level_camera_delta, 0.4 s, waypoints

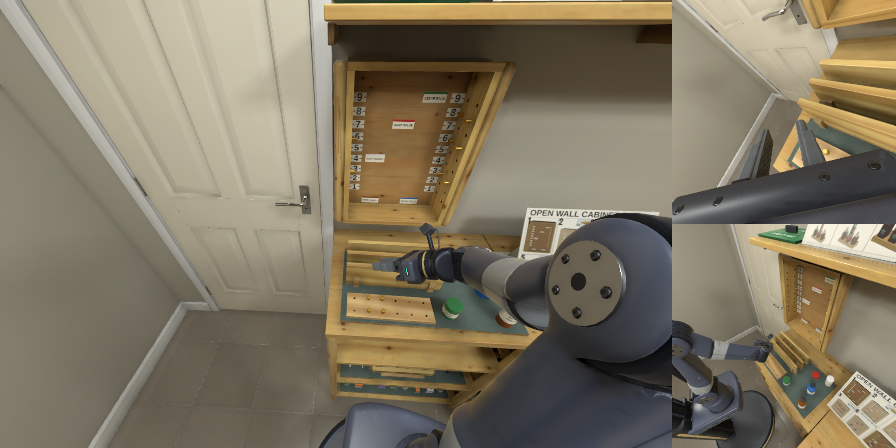R 125 489 400, -69 55 46, 69 33 65, 31. Base. Camera 1563, 0 65 76, 100 0 0

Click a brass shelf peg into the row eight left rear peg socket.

R504632449516479460500 B500500500
